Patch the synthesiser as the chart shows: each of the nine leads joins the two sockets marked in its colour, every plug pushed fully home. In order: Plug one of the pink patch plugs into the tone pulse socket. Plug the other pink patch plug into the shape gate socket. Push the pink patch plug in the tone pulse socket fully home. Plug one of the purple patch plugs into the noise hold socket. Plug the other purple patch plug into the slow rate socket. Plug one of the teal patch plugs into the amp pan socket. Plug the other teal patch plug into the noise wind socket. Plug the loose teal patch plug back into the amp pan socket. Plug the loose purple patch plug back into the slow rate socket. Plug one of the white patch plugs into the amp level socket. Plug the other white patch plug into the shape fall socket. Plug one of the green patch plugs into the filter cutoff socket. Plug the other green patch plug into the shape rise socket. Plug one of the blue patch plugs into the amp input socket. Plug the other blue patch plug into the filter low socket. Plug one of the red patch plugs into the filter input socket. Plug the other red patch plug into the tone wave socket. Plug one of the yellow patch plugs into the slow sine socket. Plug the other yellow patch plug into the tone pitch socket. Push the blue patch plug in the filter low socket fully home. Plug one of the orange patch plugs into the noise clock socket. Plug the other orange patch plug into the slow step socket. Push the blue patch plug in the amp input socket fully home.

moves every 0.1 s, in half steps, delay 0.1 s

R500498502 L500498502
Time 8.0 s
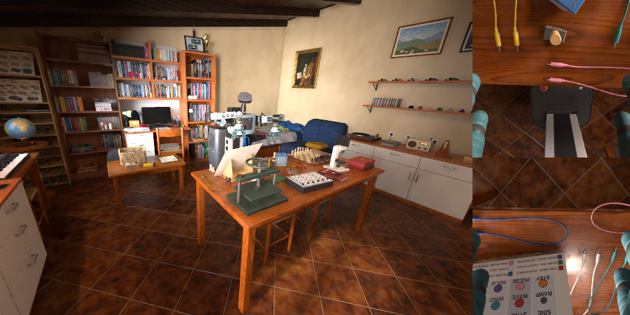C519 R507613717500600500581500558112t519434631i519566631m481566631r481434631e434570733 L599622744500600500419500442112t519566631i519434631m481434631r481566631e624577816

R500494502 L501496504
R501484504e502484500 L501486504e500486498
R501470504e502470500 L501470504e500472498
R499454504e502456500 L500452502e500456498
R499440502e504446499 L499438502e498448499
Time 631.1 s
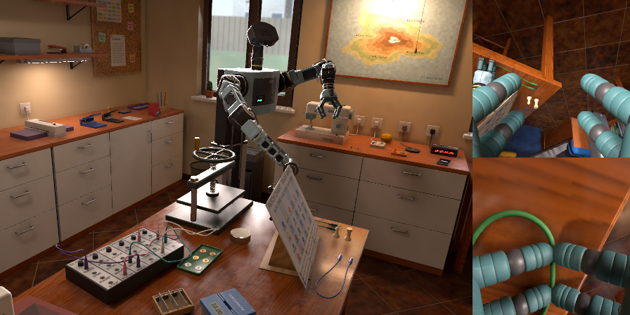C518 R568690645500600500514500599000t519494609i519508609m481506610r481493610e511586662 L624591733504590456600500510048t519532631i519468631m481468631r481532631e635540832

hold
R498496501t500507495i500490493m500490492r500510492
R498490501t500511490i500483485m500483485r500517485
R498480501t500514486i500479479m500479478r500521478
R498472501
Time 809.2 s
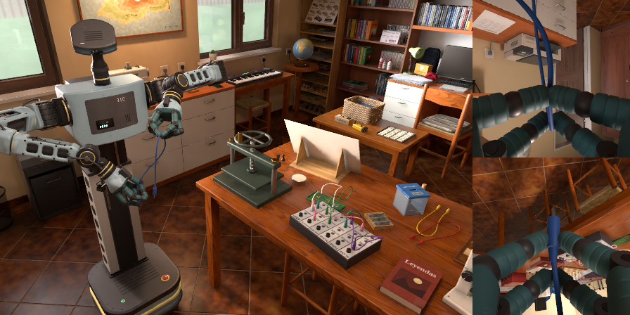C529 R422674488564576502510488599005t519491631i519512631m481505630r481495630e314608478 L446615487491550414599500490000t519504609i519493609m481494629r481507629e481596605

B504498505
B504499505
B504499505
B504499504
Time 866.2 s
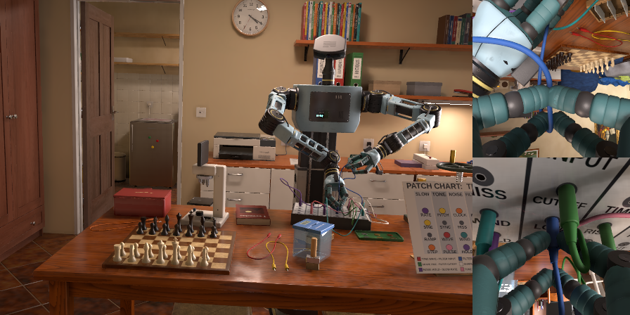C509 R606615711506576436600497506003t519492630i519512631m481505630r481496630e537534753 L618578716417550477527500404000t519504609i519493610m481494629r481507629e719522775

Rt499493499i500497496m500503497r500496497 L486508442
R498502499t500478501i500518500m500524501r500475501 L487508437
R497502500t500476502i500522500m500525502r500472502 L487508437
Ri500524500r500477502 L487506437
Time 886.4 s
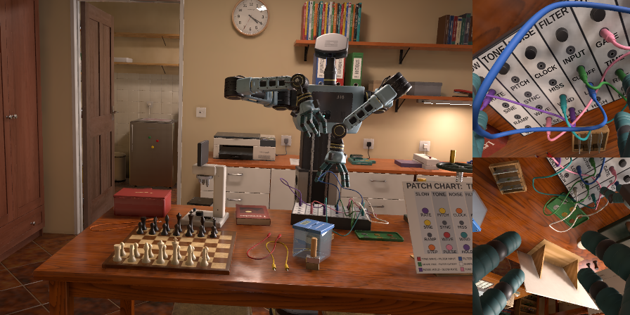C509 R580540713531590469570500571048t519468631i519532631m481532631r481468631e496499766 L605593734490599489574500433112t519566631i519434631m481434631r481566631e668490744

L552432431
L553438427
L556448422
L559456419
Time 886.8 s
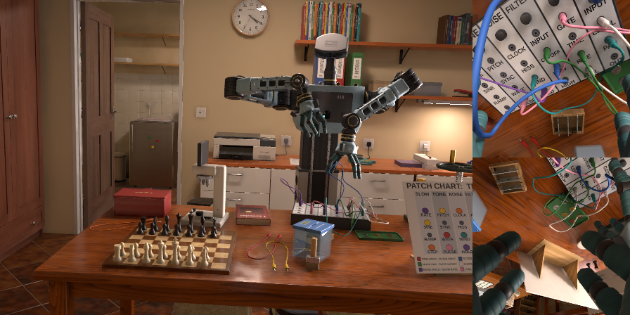C509 R580540713531590469570500571048t519468631i519532631m481532631r481468631e496499766 L614582722490599489574500433112t519566631i519434631m481434631r481566631e680486746

L561466416
L563478414
L566492414
L567506415
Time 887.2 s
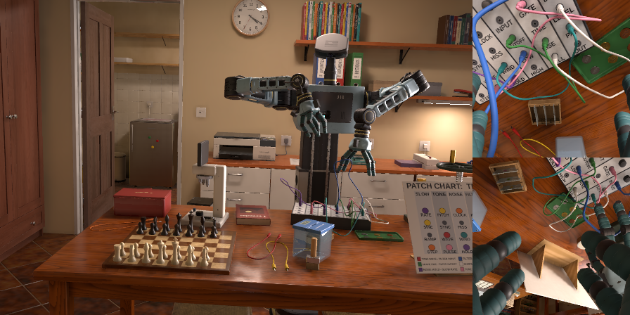C509 R580540713531590469570500571048t519468631i519532631m481532631r481468631e496499766 L624577708490599489574500433112t519566631i519434631m481434631r481566631e689487748

L567520418
L568530421
L568540427
L567548431
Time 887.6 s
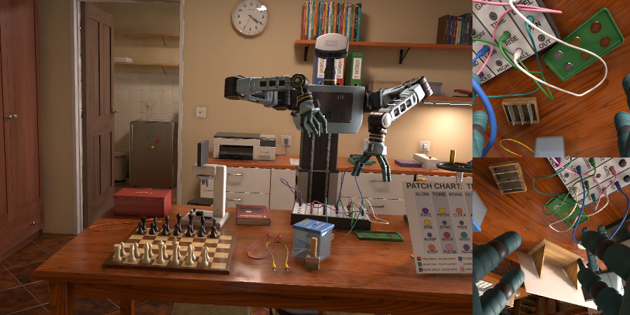C509 R580540713531590469570500571048t519468631i519532631m481532631r481468631e496499766 L635580694490599490574501433112t519566631i519434631m481434631r481566631e692493747

L561552441
L555554452
L548550464
L543548470
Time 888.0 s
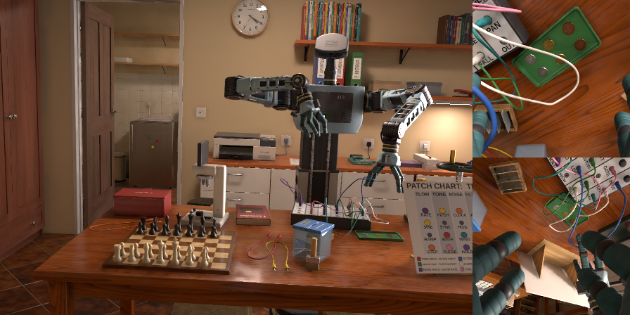C509 R580540713531590469570500571048t519468631i519532631m481532631r481468631e496499766 L645589684490599490574501433112t519566631i519434631m481434631r481566631e693501746

L537546474
L535546477
L530544483
L526538488
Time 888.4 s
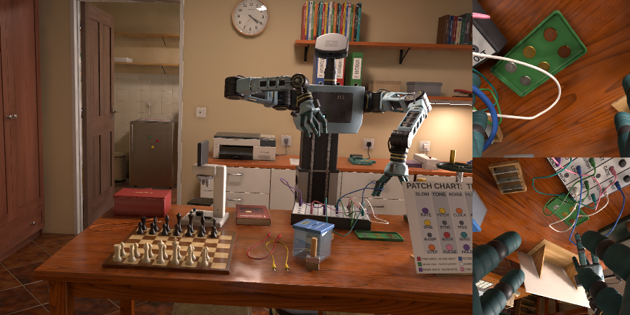C509 R580540713531590469570500571048t519468631i519532631m481532631r481468631e496499766 L652597679490599489574500433112t519566631i519434631m481434631r481566631e692508745

L515526494
hold
L502502501
hold
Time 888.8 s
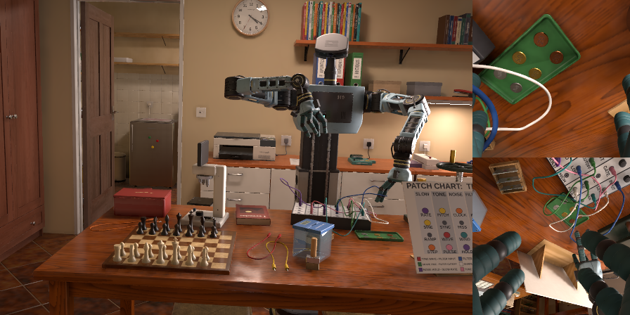C509 R580540713531590469570500571048t519468631i519532631m481532631r481468631e496499766 L654601677490599489574500433112t519566631i519434631m481434631r481566631e691512745

hold
L502464501t500488500i500512500m500512500r500487500
L502428501
L502390501t500490499i500511499m500512500r500489500e518434510
L502366504t500490499i500510499m500511500r500489500
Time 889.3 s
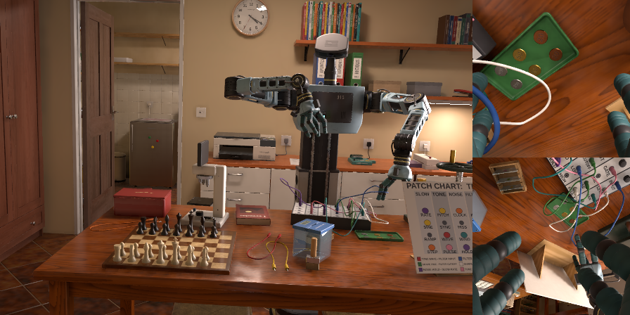C509 R580540713531590469570500571048t519468631i519532631m481532631r481468631e496499766 L654597677490599489575500433098t519557632i519442632m481441631r481557631e692510745

L502346504t500489499i500511500m500508501r500489498
L503334505t500488493i500512494m500500501r500489494
L504332517498498506500t500486486i500504498m500502501r500487487
L509334536494496513500t500485483i500500501m500504501r500484483
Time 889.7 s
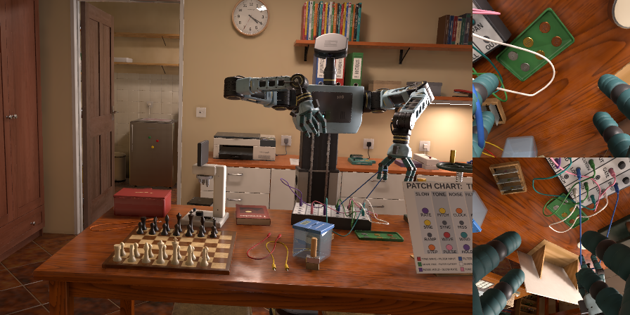C509 R580540714532590469570500571048t519468631i519532631m481532631r481468631e496499767 L652575679492599488574497432078t519544629i519449630m481439630r481544630e696497748

L504362583491496521500t500488487m500503501r500486486
L495390628487498525500t500491491r500490489
L483422657481498526500t500491495m500499500r500492493e609464610
L476434661478498526500t500491497r500492496e601482617
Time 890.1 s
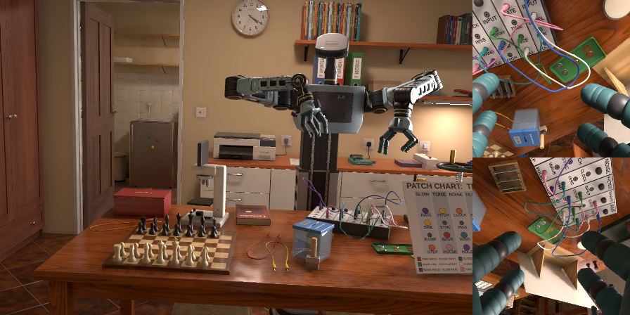C509 R581540713531590469570500571048t519468631i519532631m481532631r481468631e496499766 L653552689485597480575497434061t519527612i519449631m481442631r481528613e709484759

L477446641481500523500t500500499i500506501m500505501r500499500
L484460611488500518500t500496496i500525499m500525501r500491495
L491476568494500511500t500498500i500509495m500510500r500496500
Lt500497501i500513483m500509497
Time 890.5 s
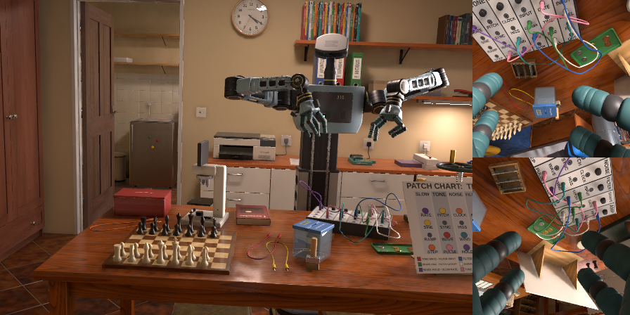C509 R580540714531590469570500571048t519468631i519532631m481532631r481468631e496499766 L649541712474591467576498435049t519521608i519456632m481448632r481522609e724482777

Li500508482m500508486
Li500509485m500514483
L499498504i500507490m500514484
Li500507494m500510488
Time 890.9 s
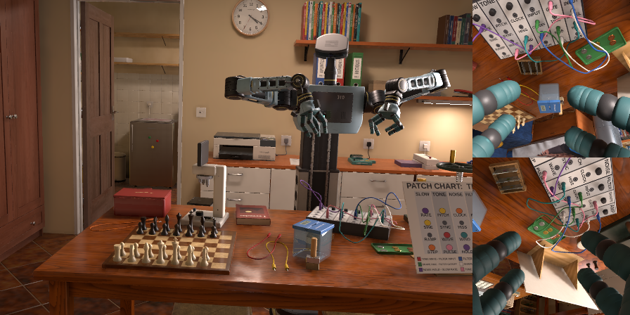C509 R581540713531590469570500571048t519468631i519532631m481532631r481468631e496499766 L649540716472590466576500435031t519518609i519471615m481464622r481518609e726483780

Li500508497m500508492
Li500502499m500508495
Li500505500m500509498
Lt500494497i500509495m500507497r500491495
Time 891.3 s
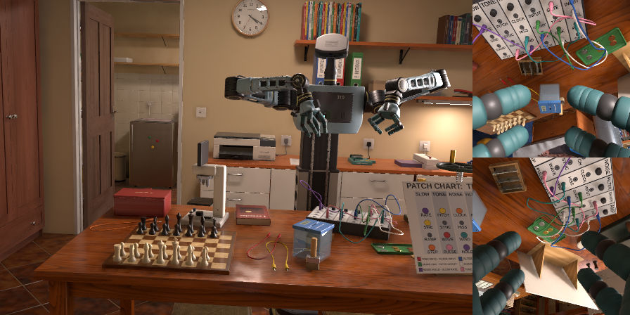C509 R581540713531590469570500571048t519468631i519532631m481532631r481468631e496499766 L649540716472590467576500435024t519518609i519479610m481475610r481518609e726483780

Lt500499500i500503500m500504500r500500499
Lt500501500r500501500
Lr500504502
hold
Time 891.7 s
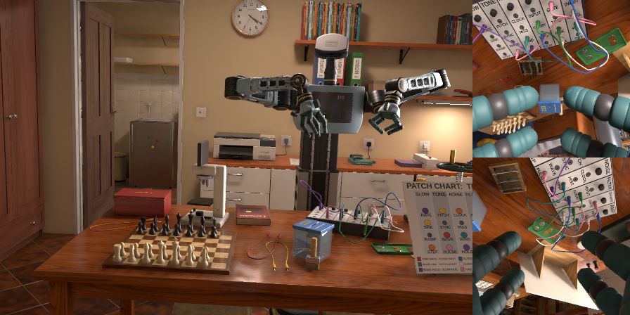C509 R580540713531590469570500571048t519468631i519532631m481532631r481468631e496499766 L649540716472590467576500435017t519516608i519483608m481482609r481516608e726483780

hold
hold
hold
hold
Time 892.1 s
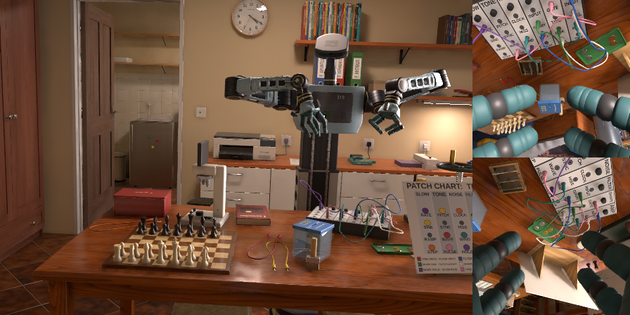C509 R581540713531590469570500571048t519468631i519532631m481532631r481468631e496499766 L649540716472590467576500435020t519518609i519482609m481482610r481518609e726483780

hold
hold
hold
L484540513504494498500t500508501i500492500m500492500r500508500
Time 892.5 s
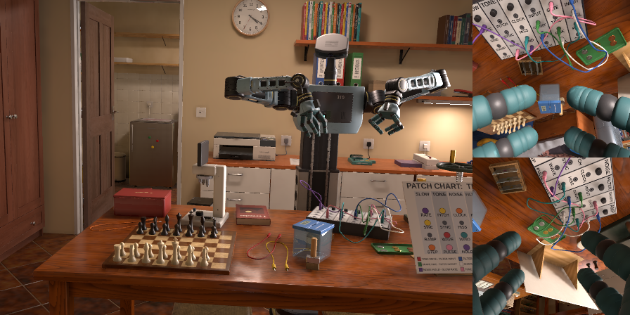C509 R581540713531590469570500571048t519468631i519532631m481532631r481468631e496499766 L649540716472590467576500435020t519518609i519482609m481482610r481518609e726483780

L468582523509486495500t500519511i500480511m500480511r500520512
L456614531512480492500t500525520i500471521m500471521r500529522
L452622533515478491500t500524519e447508423
L451624535514478493500r500514510e439520416
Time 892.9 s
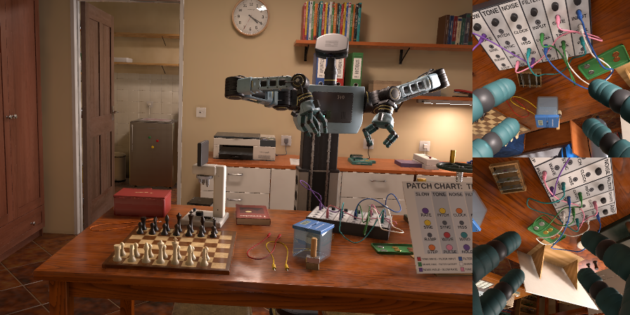C509 R581540713531590469570500571048t519468631i519532631m481532631r481468631e496499766 L644553719477592469581500441063t519540625i519460625m481460625r481540625e722482774

L450626536514478493500t500508504i500491504m500491504r500509503e432532413
L451626537514480493500r500505501e431554414
L452626536514480493500t500502500i500497501e434578420
L454624534512480492500m500499500e446610430
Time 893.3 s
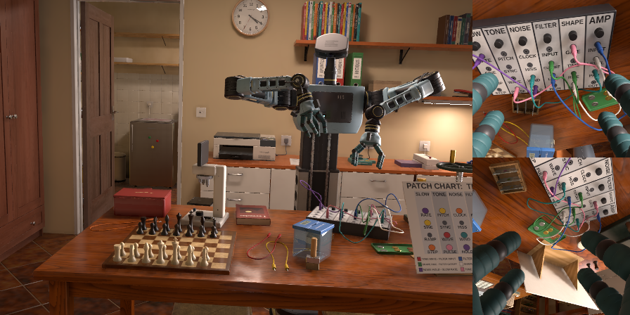C509 R580540713531590469570500571048t519468631i519532631m481532631r481468631e496499766 L636575725486596475588501452087t519552631i519448631m481448631r481551631e711487760

L456620531511480493500e450618444
L467614525508486496500e464620462
L480606515504490498500e477616484
L492600509e491604498
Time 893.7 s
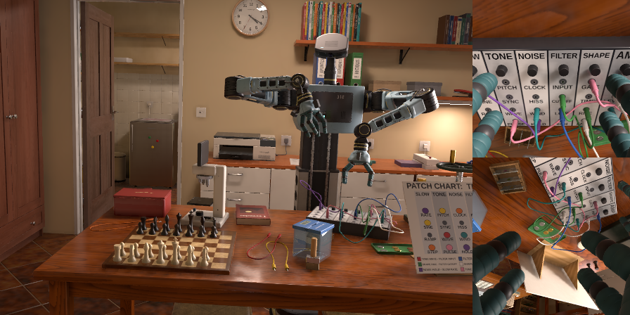C509 R580540713531590469570500571048t519468631i519532631m481532631r481468631e496499766 L629595729492598481592500461088t519552631i519448631m481448631r481552631e702505750

L499596504500498500500e496598507
L502588504e495586512
L503580503e495570512
L503564503e495554512
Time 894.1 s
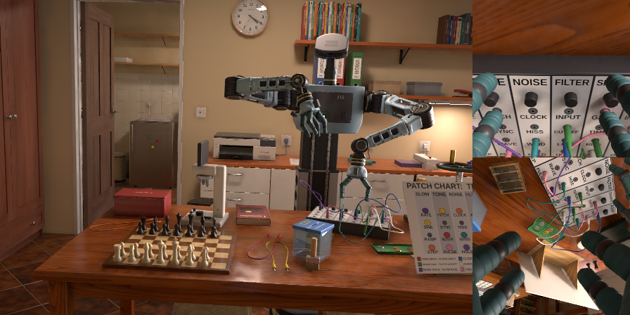C509 R580540713531590469570500571048t519468631i519532631m481532631r481468631e496499766 L628611730492598481593500462088t519552631i519448631m481448631r481552631e700521750

L502550501e497542510
L502534501e500532510
L502524501e502526510
Le504518508
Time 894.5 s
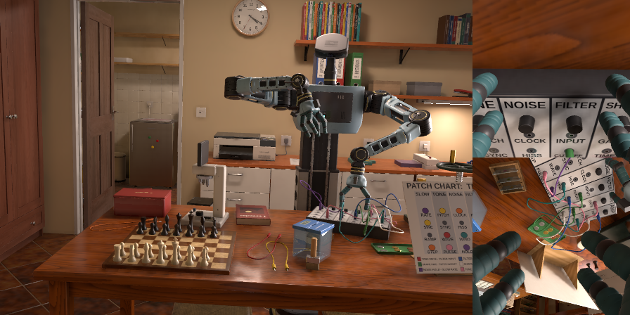C509 R580540713531590469570500571048t519468631i519532631m481532631r481468631e496499766 L628619730492598481593500462088t519552631i519448631m481448631r481552631e700529751

hold
hold
L500500503
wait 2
L502506501
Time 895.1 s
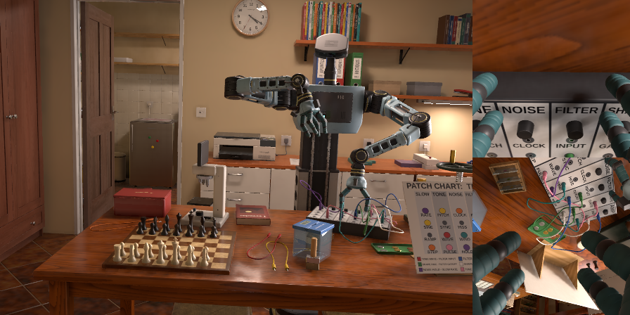C509 R580540713531590469570500571048t519468631i519532631m481532631r481468631e496499766 L629621730492598481593500462088t519552631i519448631m481448631r481552631e700532752

L502510501
L502516501
L502516501
L502516501
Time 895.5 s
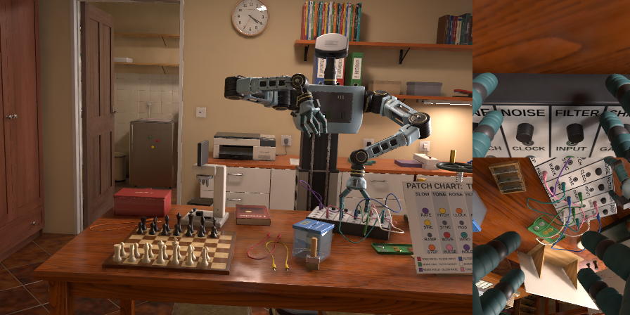C509 R580540713531590469570500571048t519468631i519532631m481532631r481468631e496499766 L629621730492598481593500462088t519552631i519448631m481448631r481552631e700532753

L502516501
L499516504
L495514509501498498500
L493514512m500499501r500498501
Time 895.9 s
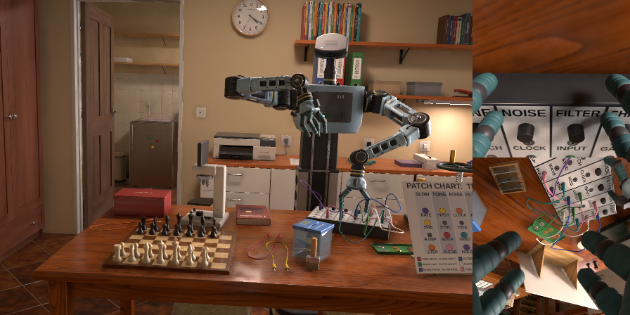C509 R580540714531590469570500571048t519468631i519532631m481532631r481468631e496499766 L628622730491598480593500462088t519552631i519448631m481449631r481553630e700533753

L490514515503496497500m500498501
L489514517m500496501r500496502
L488516518503498497500r500495502
L490516515m500492501r500494502
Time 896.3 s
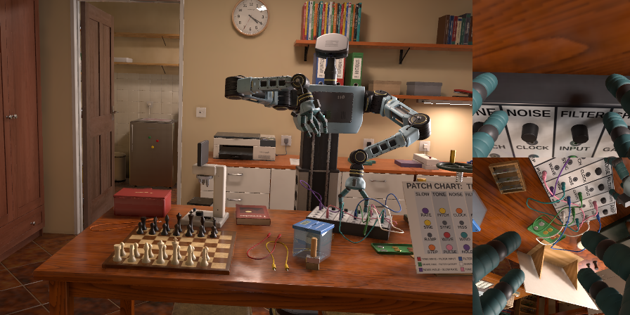C509 R581540713531590469570500571048t519468631i519532631m481532631r481468631e496499766 L627621731491597479593501464088t519552631i519448631m481454631r481555630e699533753

L494516513504500495500m500489500r500492501
Lm500486499
Lm500483499r500491501
Lm500482498r500491501
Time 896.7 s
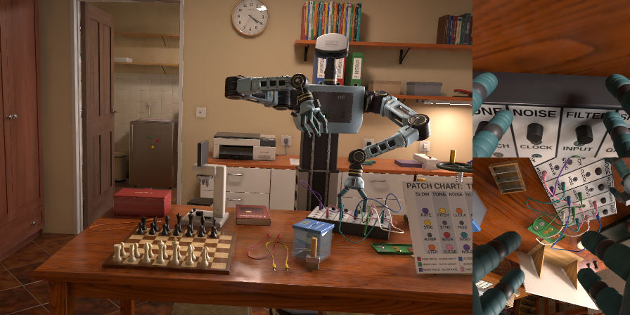C509 R581540713531590469570500571048t519468631i519532631m481532631r481468631e496499766 L626621732490597479594502465088t519552631i519448631m481457632r481555631e699534753

Lm500481498r500490502
R492520491502514501500 L498504509m500484497
R482554472507538504500 L500480510r500489502
R473586454513562503500 L510454510503502500500m500497499r500488502
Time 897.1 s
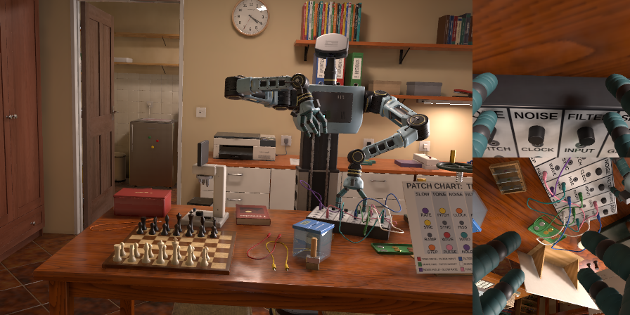C509 R580541713531590469571500570048t519468631i519532631m481532631r481468631e496499766 L626622732492598479593500464088t519552631i519448631m481440630r481556630e698534752

R469604446515574504500 L525434508503508500500m500507501r500494501e533456501
R466610444515578504500e531518459 L549442497504518498500m500510502r500503500e548446508
R466612444513578506500 L575462481507532495500r500506499
R465612442513578506500 L598484466508544494500m500506501
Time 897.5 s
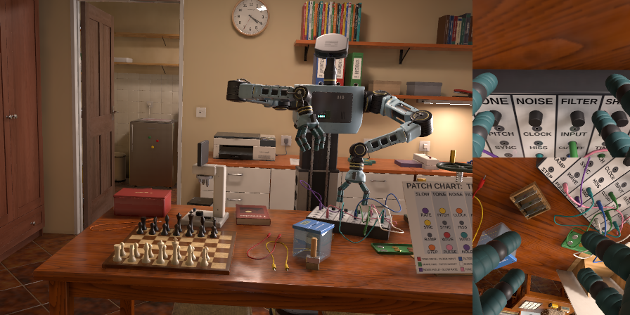C509 R575557704517593468592497539048t519468631i519532631m481532631r481468631e500502761 L629613733492598481592500461088t519552631i519448631m481442630r481546632e703529753

R465614442513578506500 L610496458509550492500m500503500
R466612446513572506500 L613502453509552492500
R470610455510562503500 L613502451509552492500
R479606469506544502500e542538467 L604502456508548494500r500501500e532474524
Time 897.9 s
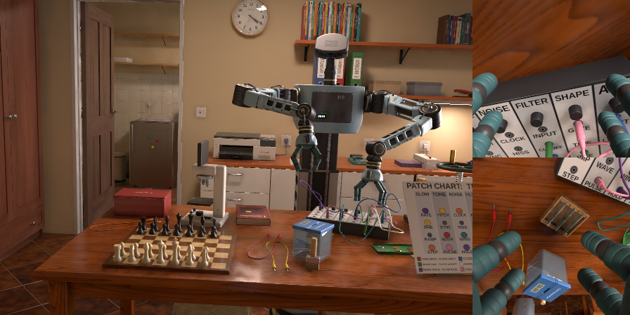C509 R569576694500596473600498495048t519468631i519532631m481532631r481468631e507507753 L646612727492599488578499438088t519552631i519448631m481448631r481551631e713521758

R487604484502526501500 L583500465507540495500
R495600496 L559500476504528495500
R497600500 L531500487
R499592502
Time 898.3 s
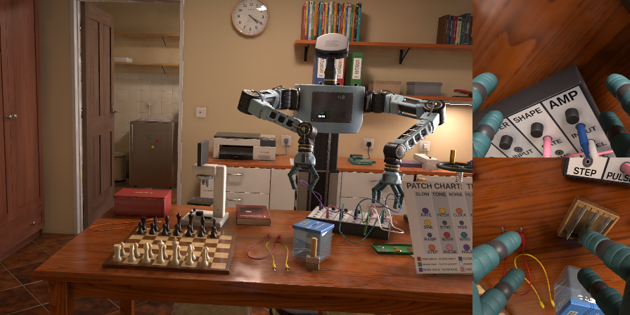C509 R566593690494597477597500475048t519468631i519532631m481532631r481468631e513514749 L661612720492600494560500420088t519552631i519448631m481448631r481552631e718518762

R500576503
R500552503 L500500503500500500500
R500528503
hold
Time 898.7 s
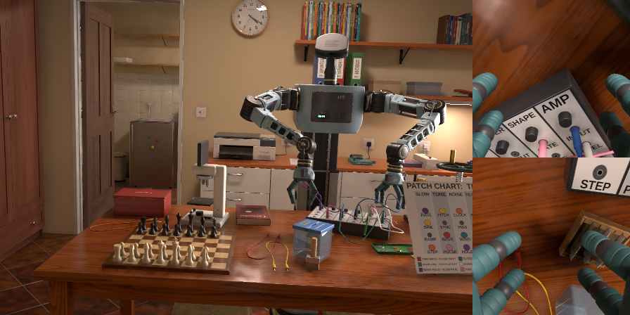C509 R566607690494597477597500475048t519468631i519532631m481532631r481468631e516520747 L663612719493600495558500419088t519552631i519448631m481448631r481552631e719518762

hold
hold
L499498502
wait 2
L496498502
hold
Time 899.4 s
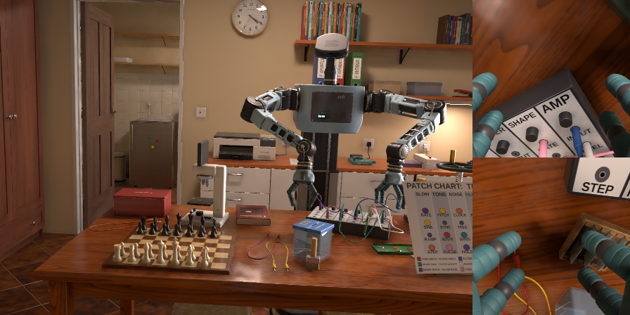C509 R566608690494597476597500475048t519468631i519532631m481532631r481468631e516521747 L663612719493600495558500419088t519552631i519448631m481448631r481552631e719518762

hold
hold
hold
R500520503 L500520503
R500540503 L500540503
